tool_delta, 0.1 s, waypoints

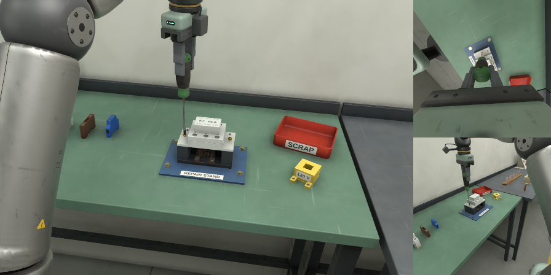R -37 298 750, 0 100 0, 44 0 90, 31. Camera 535, 2 54 84, 100 -4 0

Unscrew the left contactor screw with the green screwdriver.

R500500503500499388491
